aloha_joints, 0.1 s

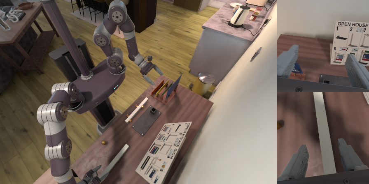R joints 42 73 43 29 -149 -67 -153, 400 -354 95, -1 64 -77, 100 2 0, 60. L joints 43 -18 48 143 137 55 -1, 347 289 424, 86 6 -50, 1 -99 -10, 94. Torso joints 845. Base. Camera 630 -224 1071, -39 43 -81, 76 64 -2
[0.755, -0.315, 0.834, 2.494, 2.399, 0.952, -0.019, 1.00, 0.732, 1.277, 0.754, 0.515, -2.609, -1.169, -2.677, 0.64, 0.845, 0.000, 0.000, 0.000]

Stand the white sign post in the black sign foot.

[0.754, -0.315, 0.834, 2.494, 2.400, 0.951, -0.019, 1.00, 0.717, 1.398, 0.690, 0.458, -2.599, -1.164, -2.669, 0.64, 0.845, 0.000, 0.000, 0.000]
